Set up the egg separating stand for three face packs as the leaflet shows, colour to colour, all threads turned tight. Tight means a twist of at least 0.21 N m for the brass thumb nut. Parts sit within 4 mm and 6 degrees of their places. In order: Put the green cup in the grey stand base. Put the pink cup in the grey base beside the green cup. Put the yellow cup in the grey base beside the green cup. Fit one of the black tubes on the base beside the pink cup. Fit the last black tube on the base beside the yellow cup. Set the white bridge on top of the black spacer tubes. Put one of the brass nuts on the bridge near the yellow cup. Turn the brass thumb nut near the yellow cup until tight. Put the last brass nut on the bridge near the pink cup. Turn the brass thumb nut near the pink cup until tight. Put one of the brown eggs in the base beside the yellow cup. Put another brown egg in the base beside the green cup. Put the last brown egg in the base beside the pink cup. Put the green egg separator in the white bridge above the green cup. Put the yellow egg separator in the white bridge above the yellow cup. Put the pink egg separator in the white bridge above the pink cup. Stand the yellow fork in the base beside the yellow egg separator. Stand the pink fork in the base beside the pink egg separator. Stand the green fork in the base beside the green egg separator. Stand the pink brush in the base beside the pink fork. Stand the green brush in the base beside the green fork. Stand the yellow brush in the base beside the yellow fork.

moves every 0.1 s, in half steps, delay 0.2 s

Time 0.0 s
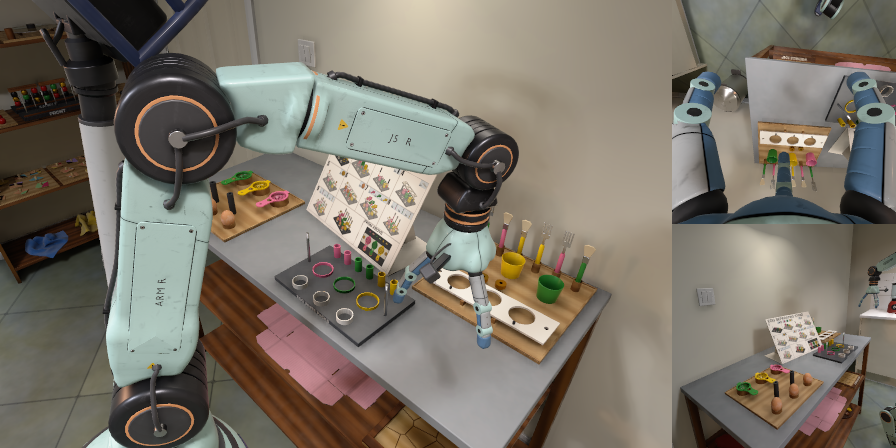C534 R541619376501600500465500594142t500418647i571541647m429541647e460535351

hold
R500494500
R502478500e500480500
R502460500e500460500
R504448502e500448500
R504448502500500500500e500448500
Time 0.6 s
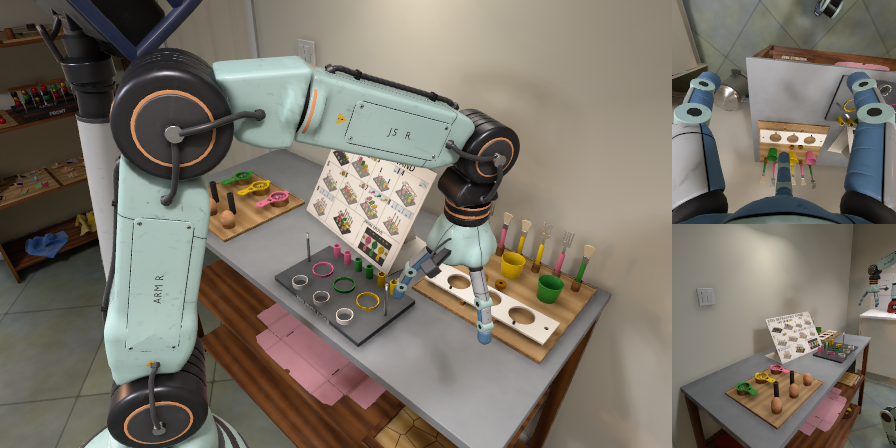C534 R541615376501600500465500594142t500418647i571541647m429541647e460534351

R500454500e500448500
R498466500e502450500
R498484500e506458502
R498500498
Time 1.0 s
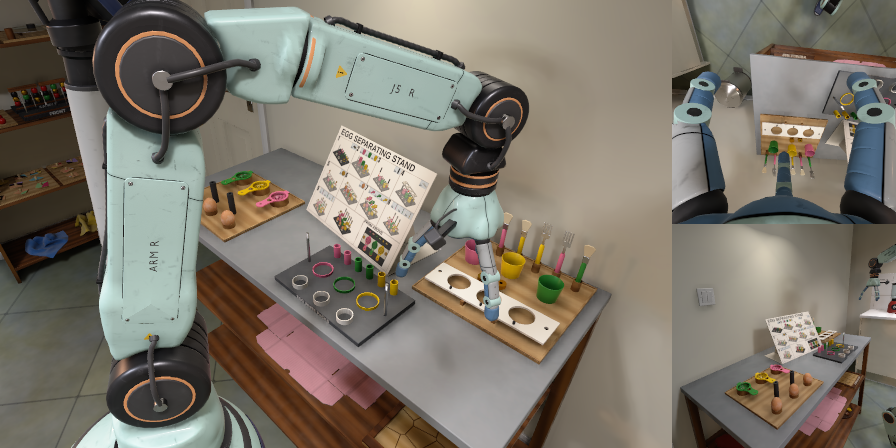C534 R541605377501600500465500594142t500418647i571541647m429541647e460523351

hold
hold
R496494500500500500500
hold
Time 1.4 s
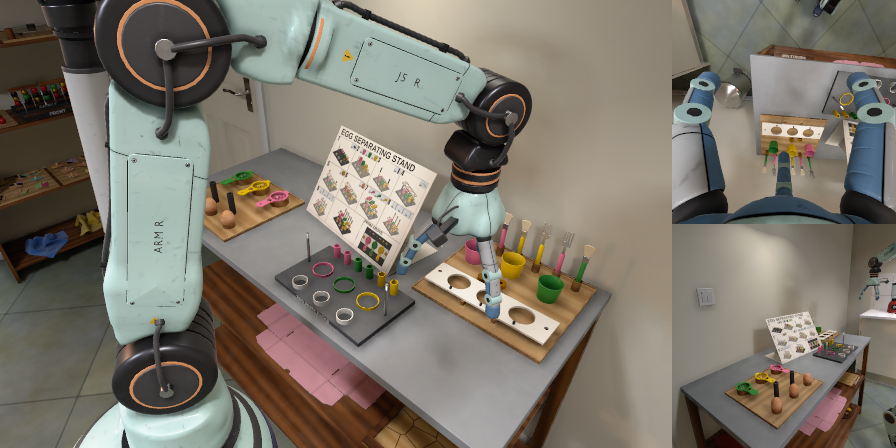C534 R541605376501600500465500594142t500418647i571541647m429541647e461517351

B501500503
B506499513
B512497529
B518496545
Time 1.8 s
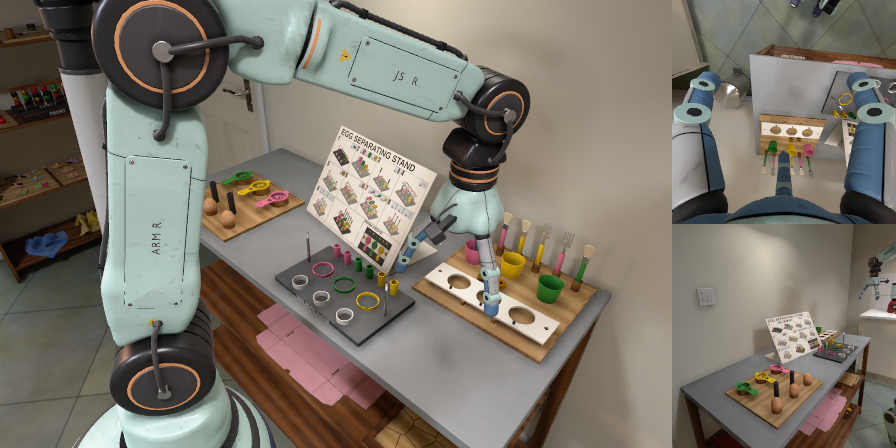C534 R541604377500600500464500593142t500418647i571541647m429541647e461518351

B522495556
B526495565
R500500500 B528494570
B527494569
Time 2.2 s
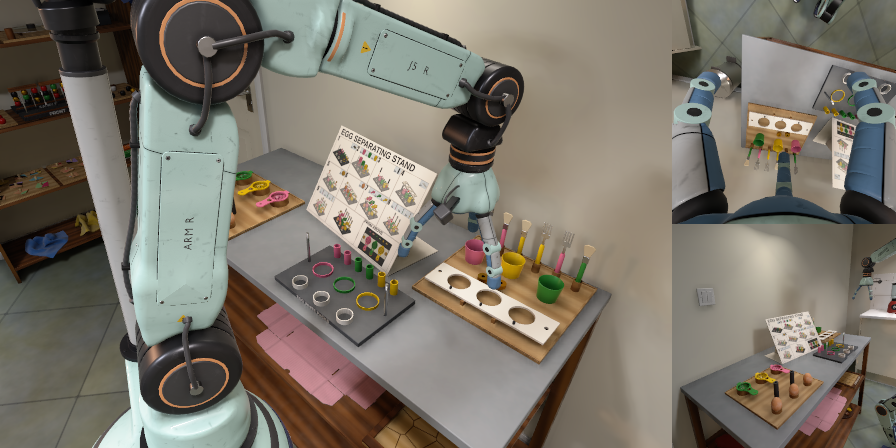C534 R544604392501600500452500588142t500418647i571541647m429541647e467518354

B526495566
B523496558
B518496546
B512497531
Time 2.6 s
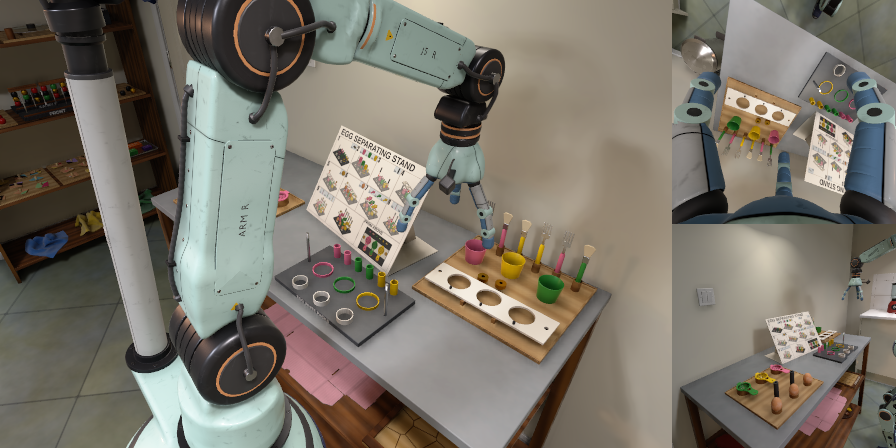C534 R544604413500600500435500576142t500418647i571541647m429541647e477518361

B505499515
hold
hold
hold
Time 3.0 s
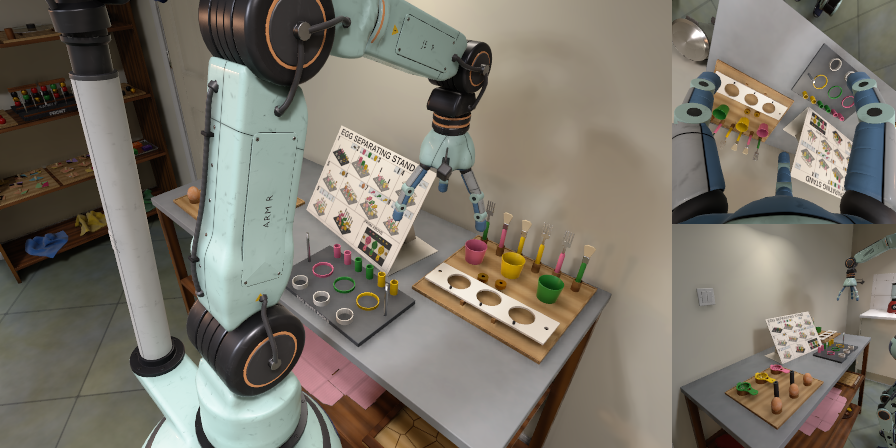C534 R543604422500600500429500570142t500418647i571541647m429541647e481518366

hold
hold
hold
hold
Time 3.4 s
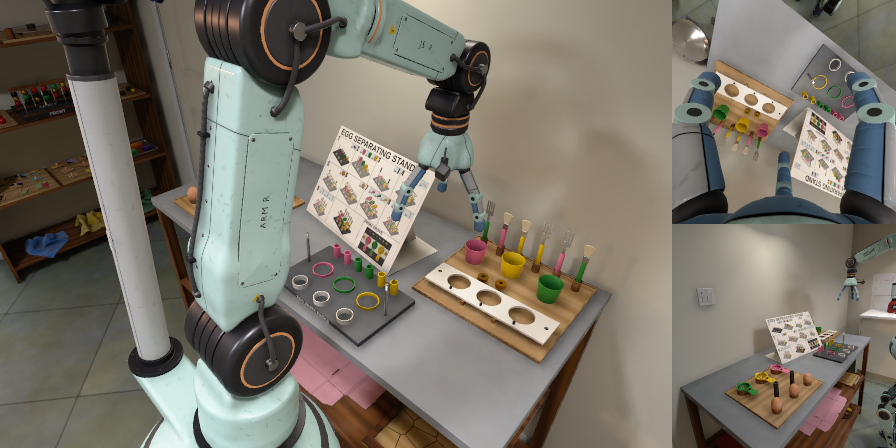C534 R543604421500600500429500571142t500418647i571541647m429541647e481518365

R507506493500502500500t500508500i493496500m507496500
R519514486502504498500t500512500i490494500m510494500
R543526484502508498500t500511500i490495500m510495500
R563536489504510496500t500508499i491495499m509495499
R580548497504514496500t500506500i491495500m509495500
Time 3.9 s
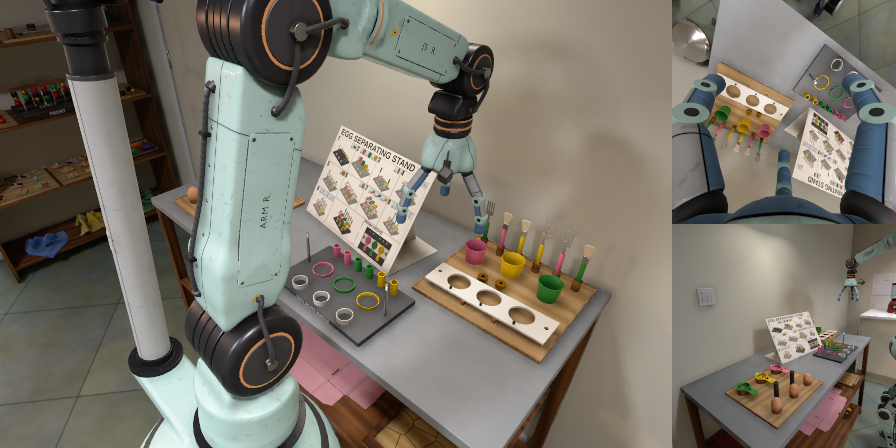C534 R545605420501600501430500572133t500425647i564537647m436537647e481518365

R587552507503514494500t500505500i491494500m509494500
R590554515503514494500t500506500i490494500m510494500
R586554519503514494500t500507500i490494500m510494500
R584556521503516494500t500508500i490494500m510494500
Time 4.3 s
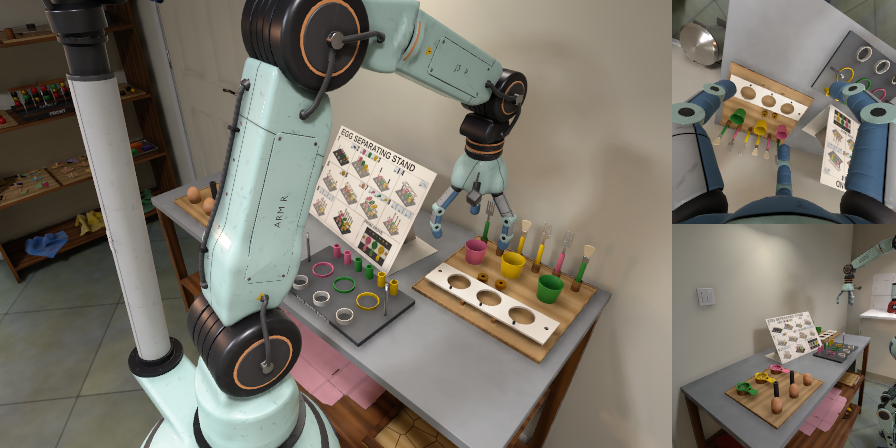C534 R561615420504600503437500578110t500435647i553531647m447531647e492521371

R582558525505516494500t500508500i491495500m509495500
R583560527505514492500t500508500i496498500m504498500
R581560529503514492500t500508500i496498500m504498500
R579562534503514494500t500509500
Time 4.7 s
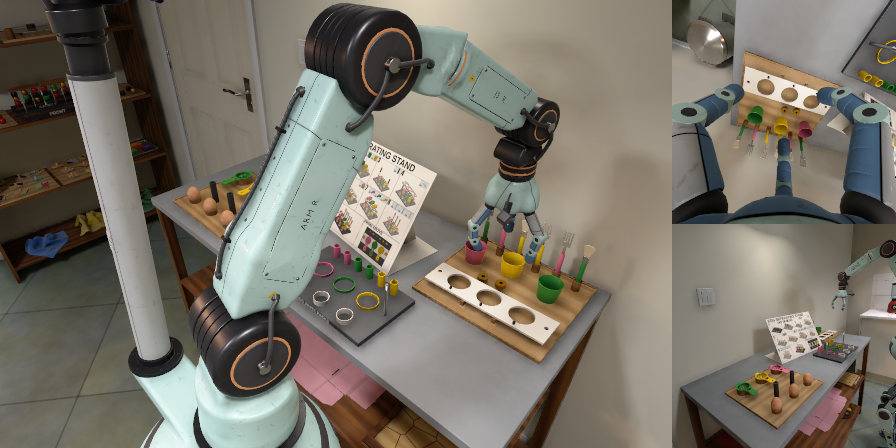C534 R579627424508600505446500584086t500444647i542524647m458524647e507530379

R577564536503514494500t500501500i495497499m505497499
R575566536503514492500t500510498i484491496m516491496
R571564538503514492500t500504499i496498499m504498499
R570566540503512492500t500503500i504502501m496502501
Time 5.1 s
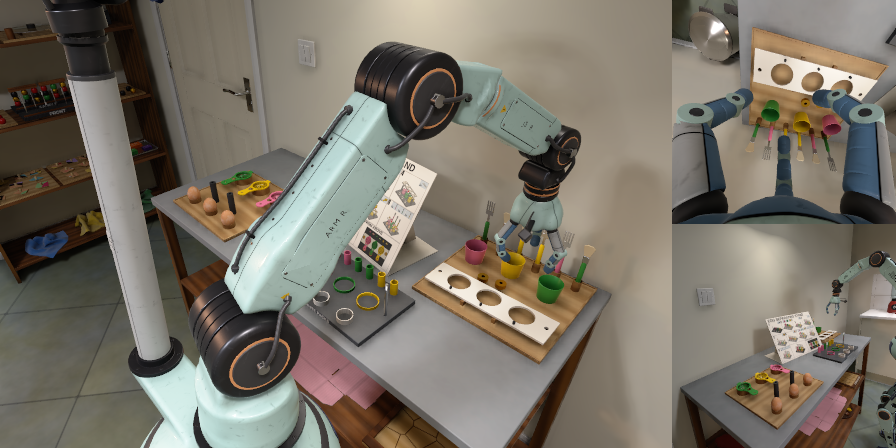C534 R596640431512599506455500589074t500453647i538522647m462522647e521542387

R568568543503512492500
R566570549503514494500
R560568551502514494500
R550564552501512492500
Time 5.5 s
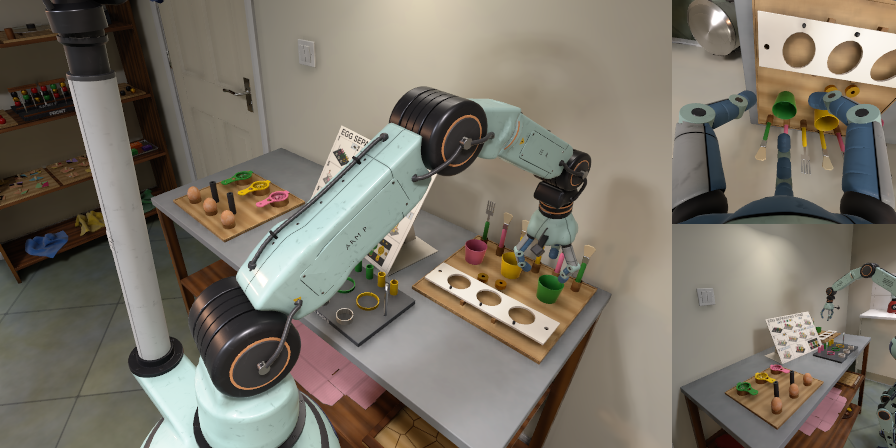C534 R612654439517598507464500593068t500457646i536521646m464521646e533559394

R538556551502510494500
R524542542502508496500
R508526529502504496500
R499510514
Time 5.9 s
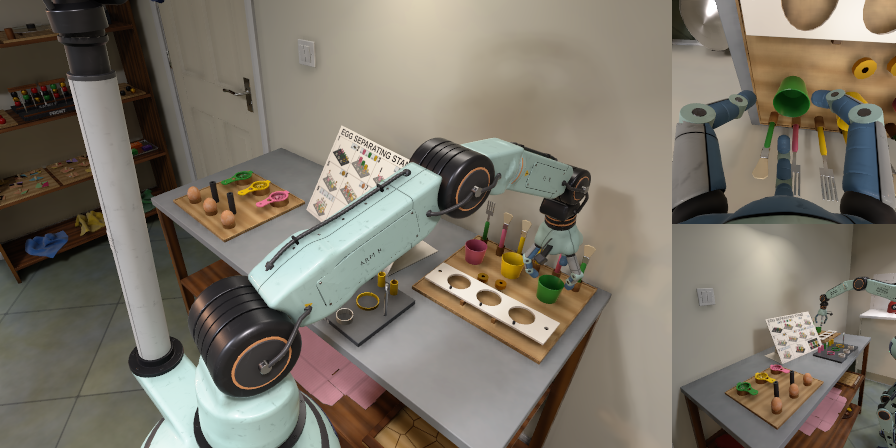C534 R623668450521598506473501596071t500456646i538522647m462522647e540581401

R498502504
hold
hold
R500506500
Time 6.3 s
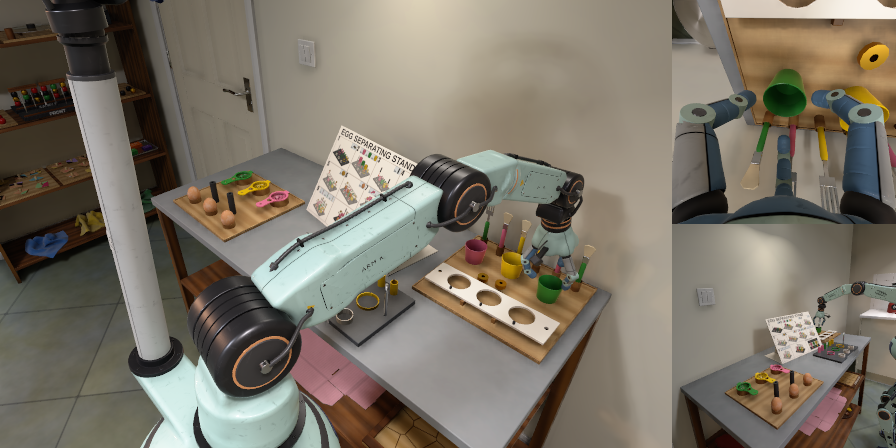C534 R624671454523597506474500597071t500456646i538522647m462522647e541587403

R500516498502502498500t500504500i497498500m503498500
R500530498i495497499m505497499
R500538498i497498500m503498500
R500534498t500503499i496498499m504498499
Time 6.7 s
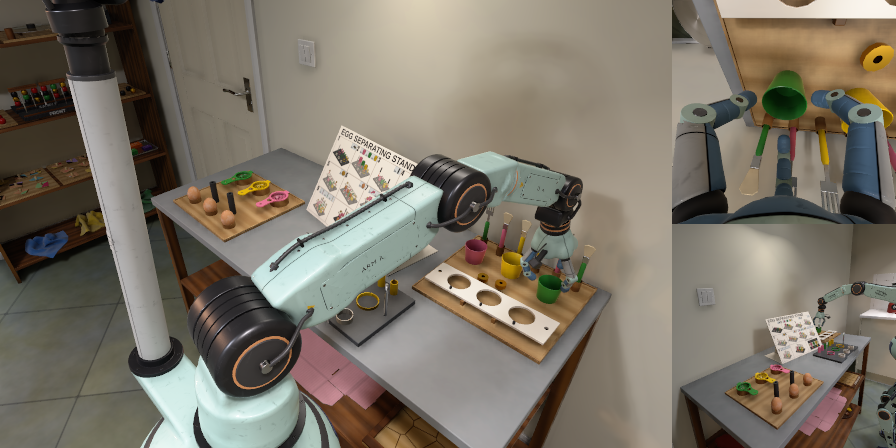C534 R624674454524597506475500597068t500458646i537521647m463521647e541587403

R500522500t500501500i500500501m500500501
R500510500
Ri501501500m499501500
hold
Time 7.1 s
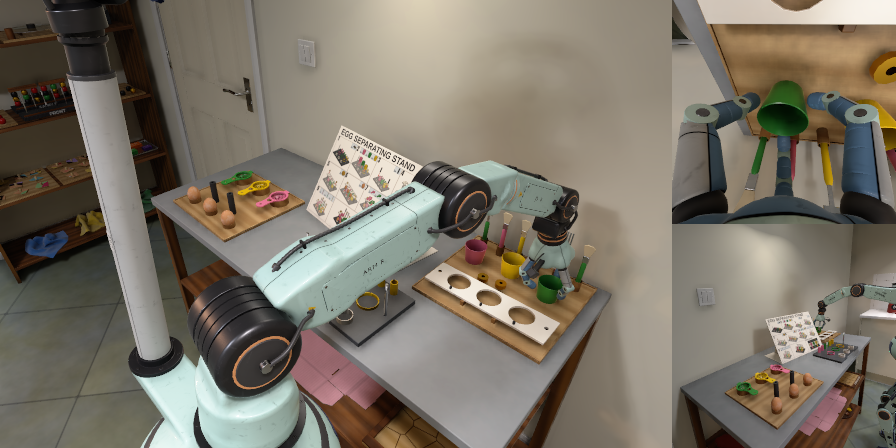C534 R624680453524597506475500597061t500461646i534519647m466519647e541590403

Rt500505501i495497500m505497500
Rt500505500i496498500m504498500
Rt500505500i496498500m504498500
Rt500506500i496497500m504497500
Ri496497500m504497500
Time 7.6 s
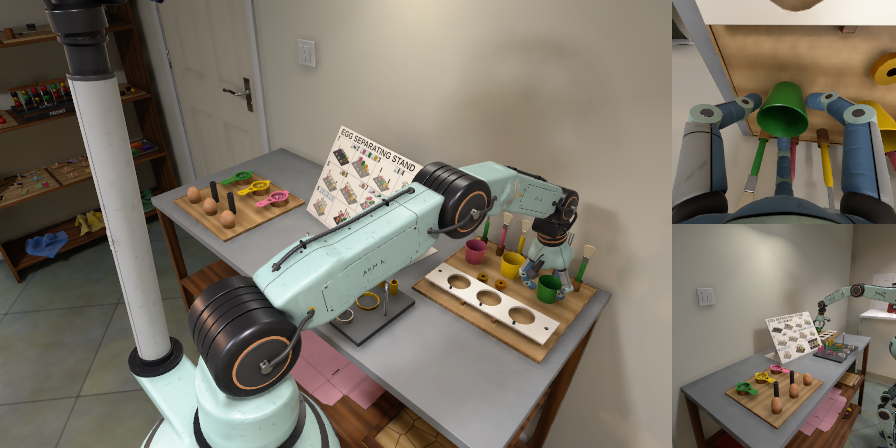C534 R624680453524597506475500597056t500464647i531518647m469518647e541590403

Rt500502499i497498499m503498499
Rt500505498i493496498m507496498
Rt500508497i490494496m510494496
hold
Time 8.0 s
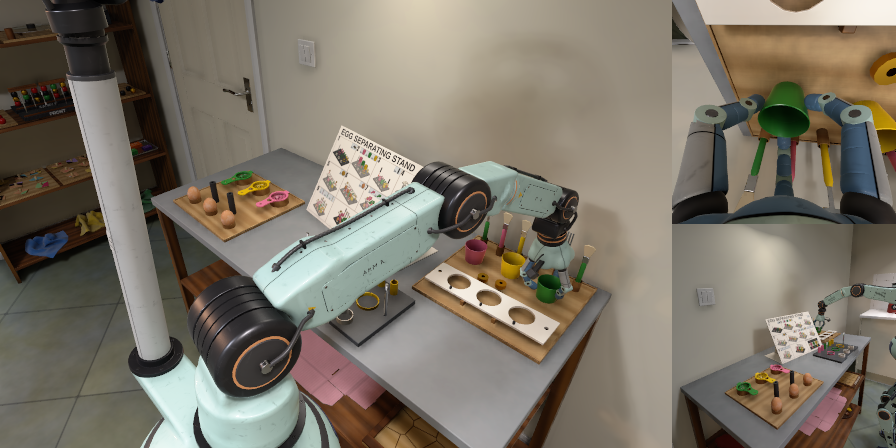C534 R624680453524597506475500597052t500466647i530517647m470517647e541590403

hold
R500486500
R498474500
R492464501
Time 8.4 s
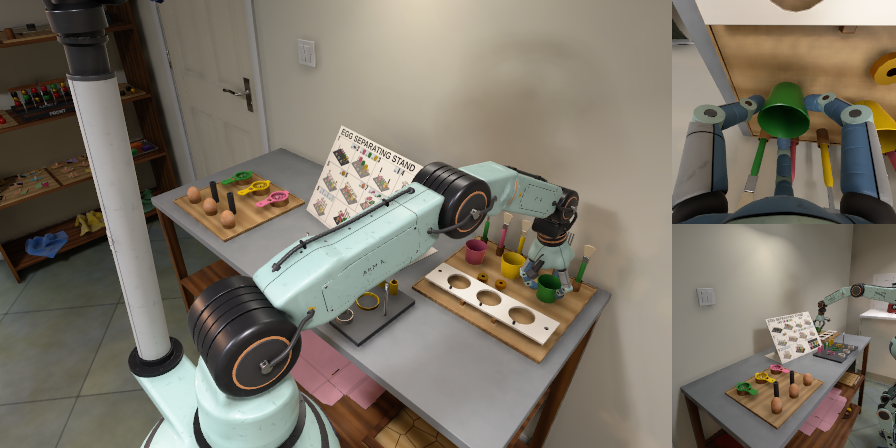C534 R624680453524597506475500597050t500467647i529517646m471516646e541590403

R482462503
R456472506500502500500
R430486506500506500500
R408488508500506500500
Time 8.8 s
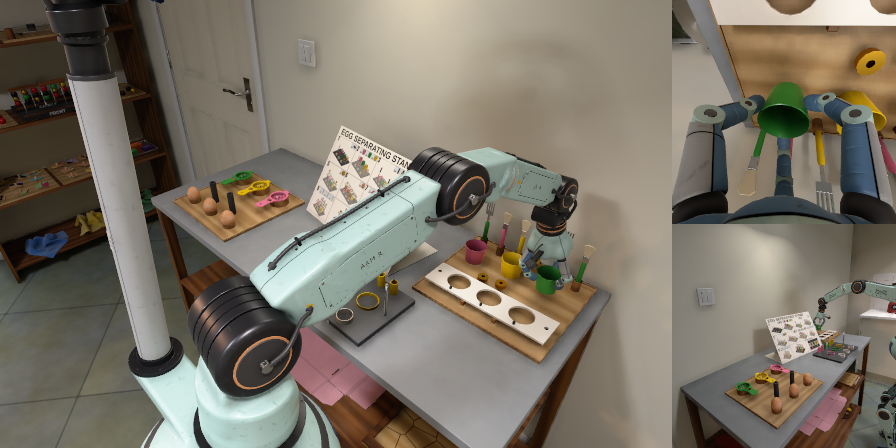C534 R621672454524597507475500597050t500467647i529517646m471516646e540584403

R396488509500506500500
R395488511500508502500
R393490511498508502500
R392492509498506502500
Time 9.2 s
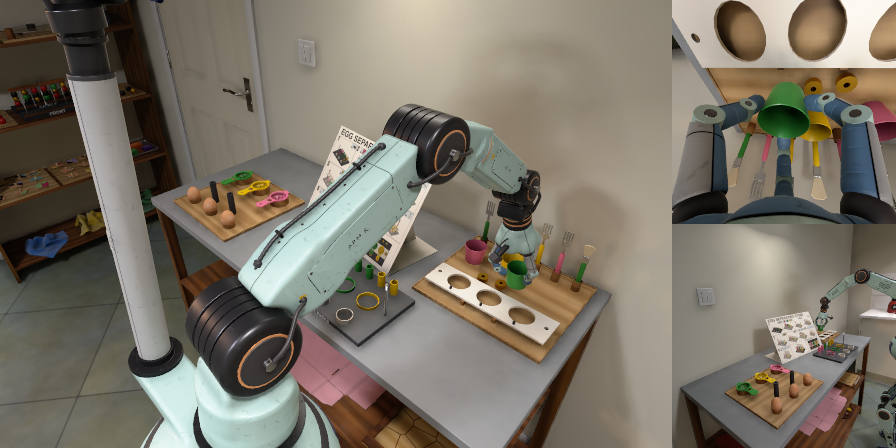C534 R601670455525597506480499598050t500467647i529517646m471516646e530566404

R392492509498506502500
R392492509500508502500
R393492511500508500500
R393494511498508500500
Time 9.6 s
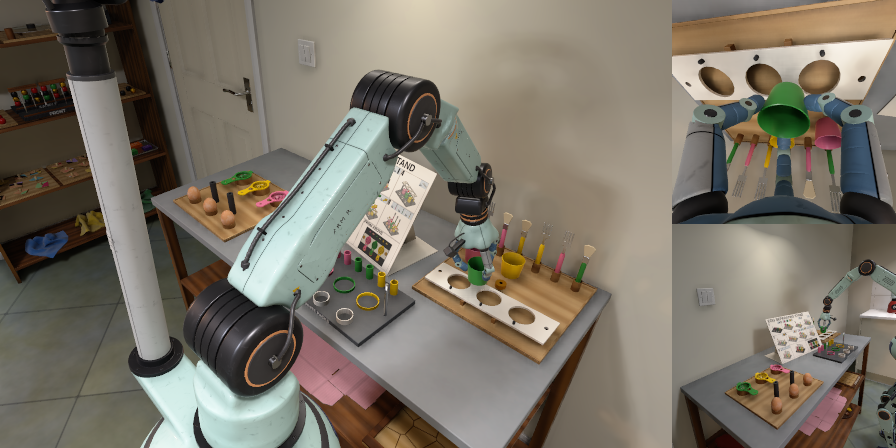C534 R578668457525597504485500599050t500467647i529517646m471516646e518554405

R395494511498506502500
R395494511500506502500m509496498
R392494509500508502500
R394494509500508502500
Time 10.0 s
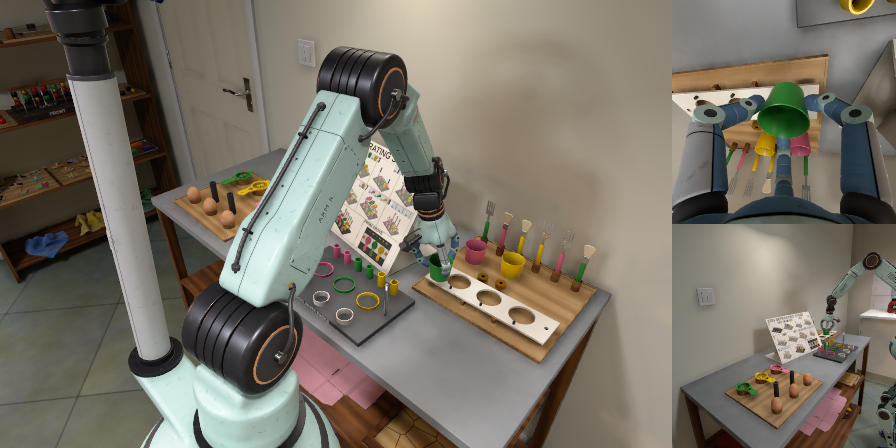C534 R555667460525597503490500600050t500467647i529517646m471516646e507546407

R395492511498506502500
R395494511498506502500
R395498511500508500500
R394504509500508500500
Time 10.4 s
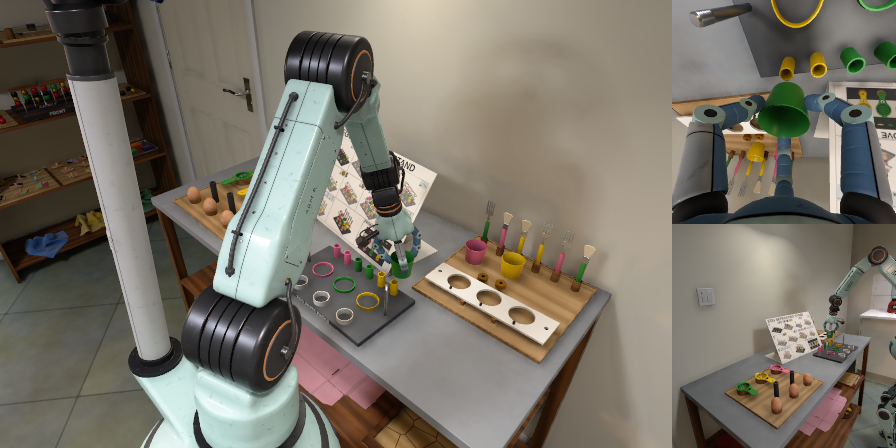C534 R531665461525597501496500600050t500467646i529517646m471517646e495540407

R396510509500506502500
R410526509500506502500
R424538508
R446534504500504502500
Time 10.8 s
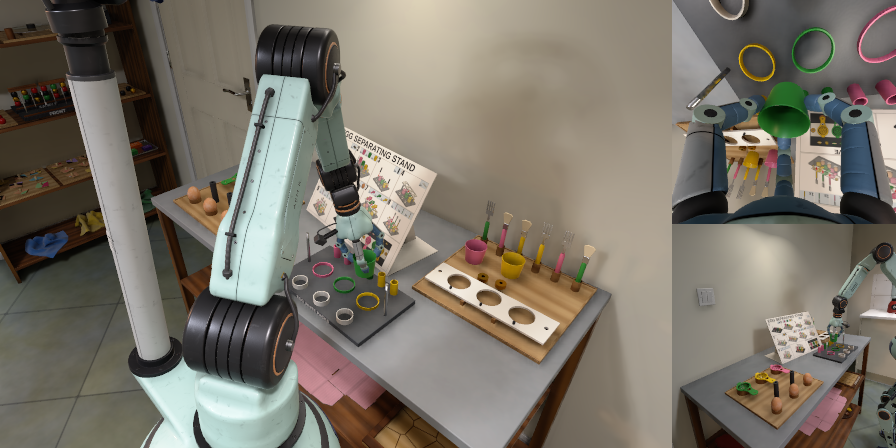C534 R509667463525597500501499600050t500467646i529517646m471517646e485538409

R468524503
R486512501
hold
hold
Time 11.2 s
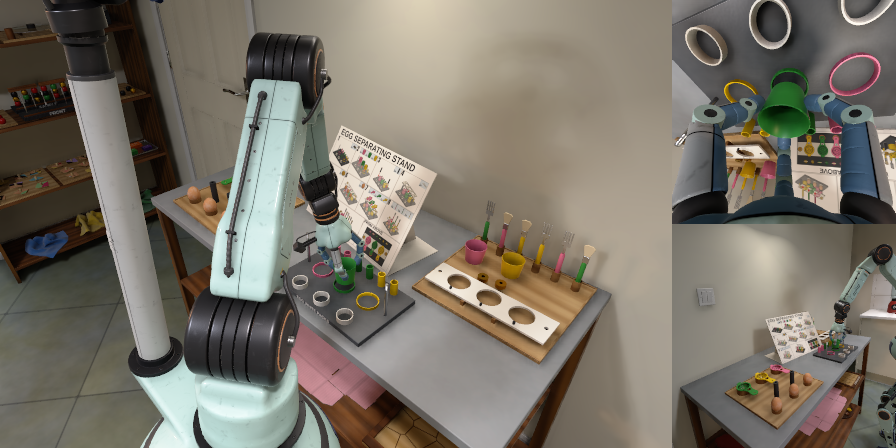C534 R499673464525597500504499600050t500467646i529517646m471517646e480541415

hold
R502506498500500502500
R502514498500500504500
R502518500
R500516500
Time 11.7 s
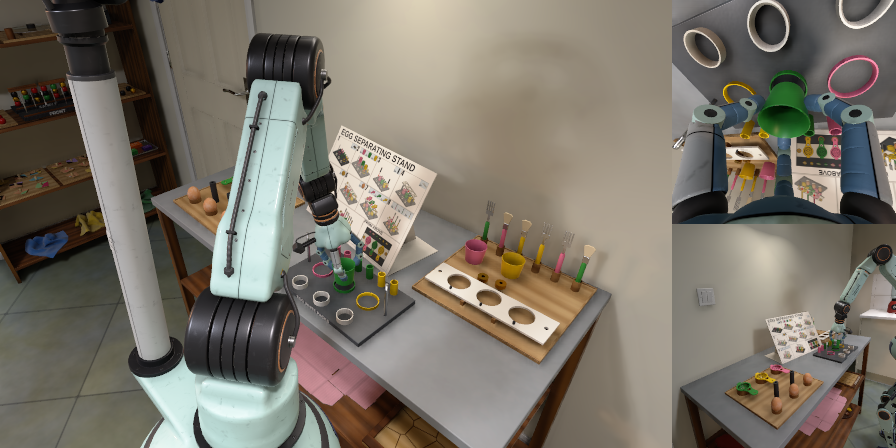C534 R499674464524597500503499600050t500467646i529517646m471517646e480542415

R500516500
R500514500
R500508500
hold
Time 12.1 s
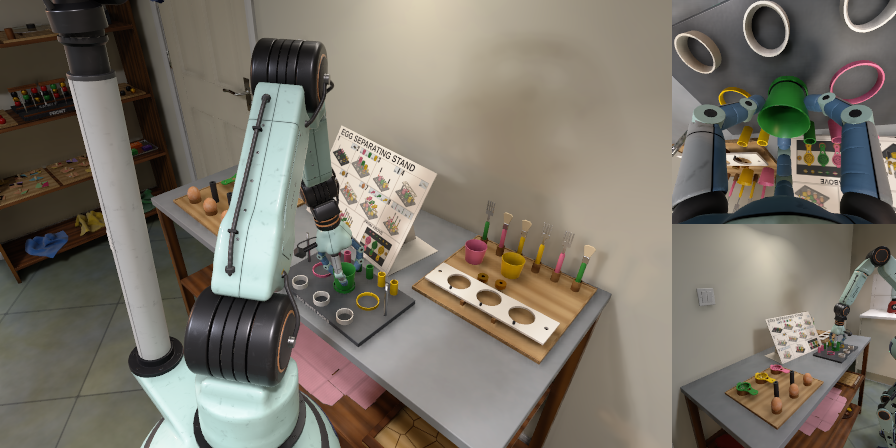C534 R499678464523597500503499600050t500467646i529517646m471517646e480544417

hold
Rt500506498i493496498m507496498
Rt500502499i498498499m502499499
Rt500499500i501500500m499501500
Rt500497500i503501500m497502500
Rt500495500i504502500m496502500
Rt500492500i506504500m494503500
Rt500495500i504502500m496502500
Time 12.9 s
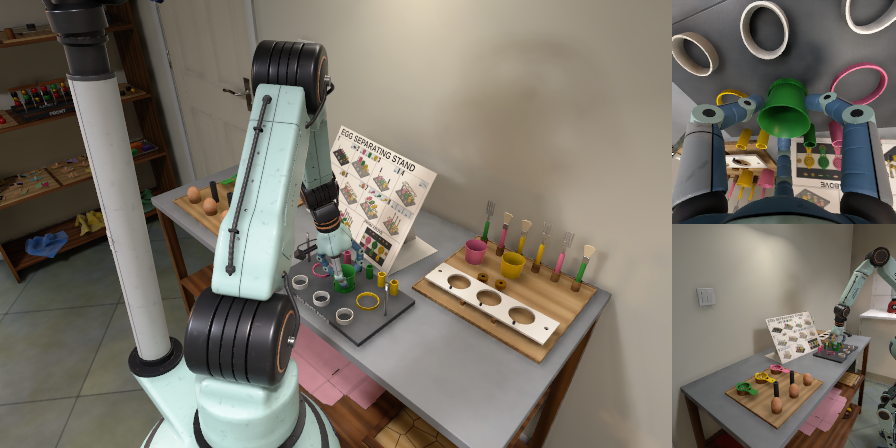C534 R499679464523597500503499600054t500466646i531518646m470518646e481545418

hold
hold
hold
R500486500
R500472500
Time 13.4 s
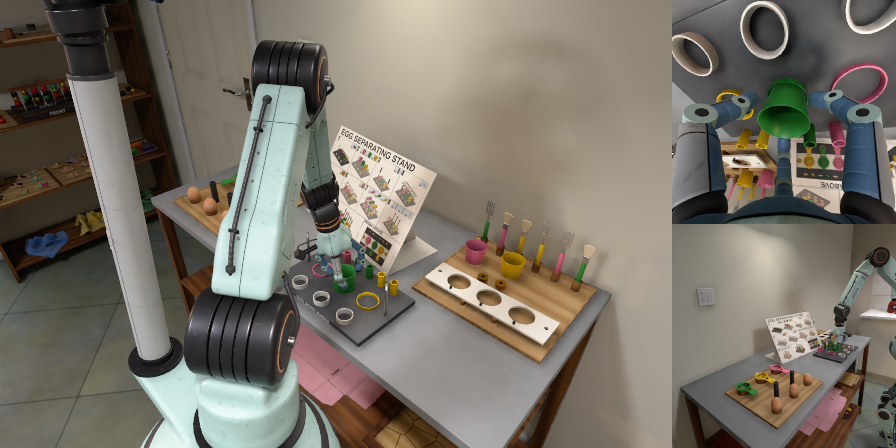C534 R499679464523597500503499600065t500459646i536520646m465520646e481545418

R500456500
R500450500t500497500i502502500m497502500
R504458496
R507470491500498500500
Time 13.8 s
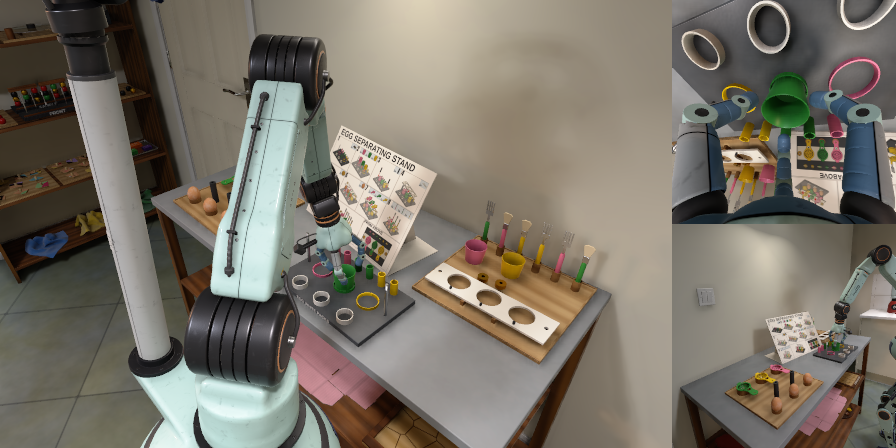C534 R499673464523597500503499600065t500459646i536520646m465520646e480541414

R517476489500496500500
R529478488500494500500
R543482488500494500500i501500500
R557484491500492498500
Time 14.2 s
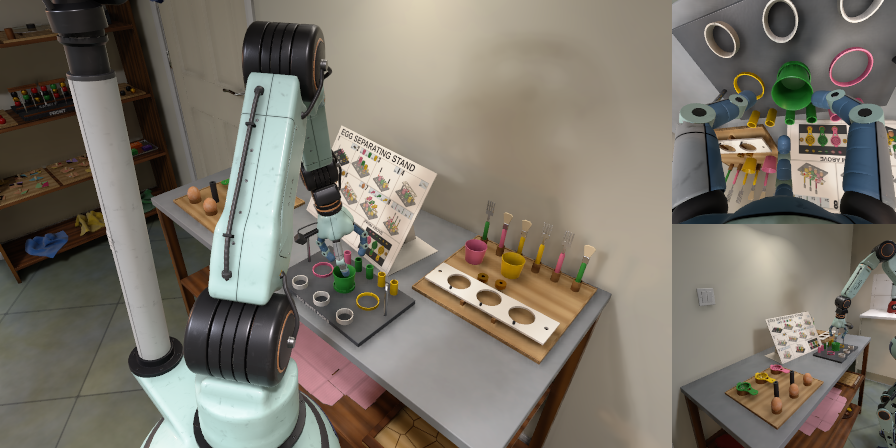C534 R501666462523597501502499600071t500457646i537522646m462522646e480536409

R578484498500488498500
R595482506500484500500
R603478514500484500500
R606478519498484498500
